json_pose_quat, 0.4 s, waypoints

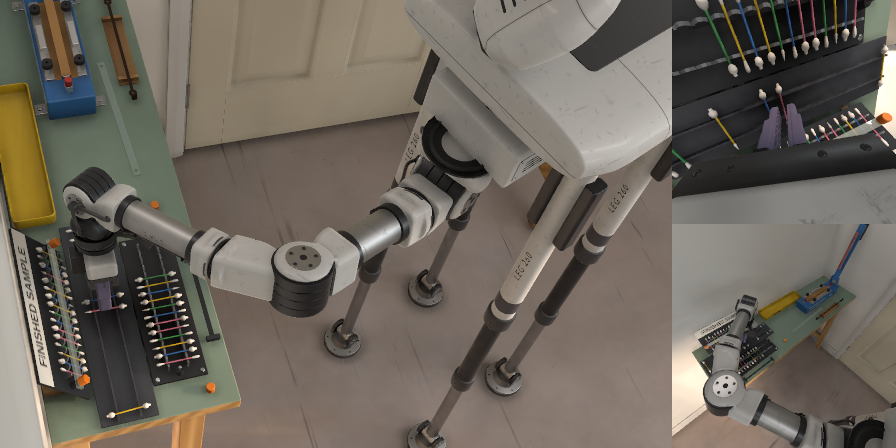R 778 -213 836, 12 31 -94, 36 87 33, 10. Camera 1195 551 2441, -44 -34 -83, -77 62 15
{"arm": {"position": [0.778, -0.213, 0.836], "rotation": [0.028, 0.192, 0.967, 0.168], "gripper": 0.010}}

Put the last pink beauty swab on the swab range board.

{"arm": {"position": [0.780, -0.208, 0.823], "rotation": [0.029, 0.192, 0.967, 0.167]}}
